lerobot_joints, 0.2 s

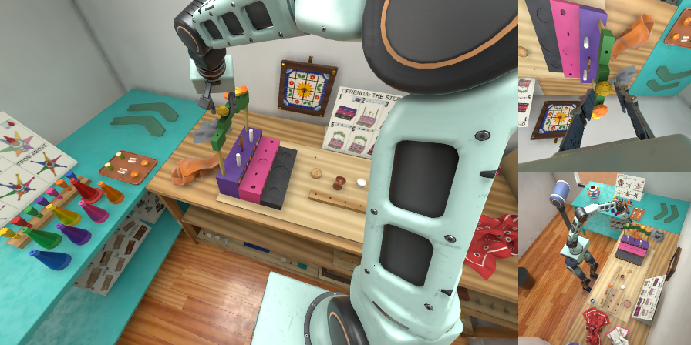R joints -23 23 35 90 -35 49 47, 474 431 387, 43 19 -88, -41 91 0, 45. Torso joints 442. Base. Camera -8 158 751, 59 19 -79, 30 -95 0
{"j1.pos": -23.3, "j2.pos": 23.1, "j3.pos": 34.6, "j4.pos": 90.3, "j5.pos": -35.2, "j6.pos": 49.4, "j7.pos": 47.3, "grip.pos": 33, "t1.pos": 441.9, "forward.pos": 0.0, "left.pos": 0.0, "turn_left.pos": 0.0}

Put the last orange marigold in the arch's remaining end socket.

{"j1.pos": -22.2, "j2.pos": 20.3, "j3.pos": 35.7, "j4.pos": 90.3, "j5.pos": -32.8, "j6.pos": 51.5, "j7.pos": 45.4, "grip.pos": 33, "t1.pos": 441.9, "forward.pos": 0.0, "left.pos": -0.2, "turn_left.pos": 0.0}
